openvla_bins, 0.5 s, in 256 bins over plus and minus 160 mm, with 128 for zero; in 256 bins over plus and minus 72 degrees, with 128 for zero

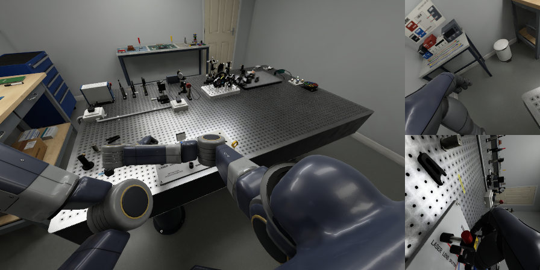R -204 85 678, 58 40 71, -40 -62 68, 19, tips 14 23 124, 15 69 125, 7 45 63, -10 43 56, -22 42 51. L -437 150 240, 2 69 72, 86 -37 34, 96, tips 15 12 123, 21 -106 124, 4 -106 125, -13 -107 122, -28 -104 102. Base. Head -36 42. Camera 607, 0 -74 -67

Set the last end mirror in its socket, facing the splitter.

129 128 129 128 128 128 74 128 126 128 128 130 128 127 127 135 128 125 134 129 127 132 128 128 128 128 128 128 255 128 128 128 128 128 128 128 128 128 128 128 128 128 128 128 128 128 128 128 128
